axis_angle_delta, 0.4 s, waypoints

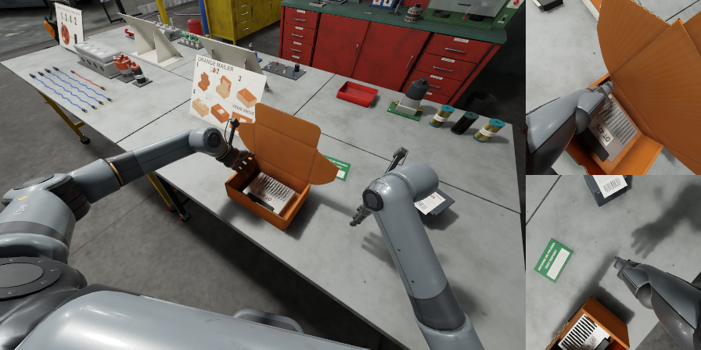R 499 -151 175, 44 71 -55, -11 -56 -82, 28, tips 57 103 74, 33 143 96, 6 153 101, -22 144 97. L 573 109 136, -11 -89 -45, -55 -32 77, 28, tips 58 -103 74, 33 -143 97, 6 -151 103, -22 -144 97. Base. Camera 124 13 686, 61 12 -78, 19 -98 0

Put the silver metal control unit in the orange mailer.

right position: 0.1 0.1 0.0; rotation: -0.76 0.65 -0.03 0.1; gripper: 2.8; thumb: 0.0 0.0 0.0; index: 0.0 0.0 0.0; middle: 0.0 0.0 0.0; ring: 0.0 -0.1 0.1
left position: 2.4 5.5 -0.2; rotation: 0.73 0.10 0.68 0.3; gripper: 2.8; thumb: 0.0 0.0 0.0; index: 0.0 0.0 0.0; middle: 0.0 -0.2 -0.2; ring: 0.0 0.0 -0.1
base: 0.0 0.0 0.0
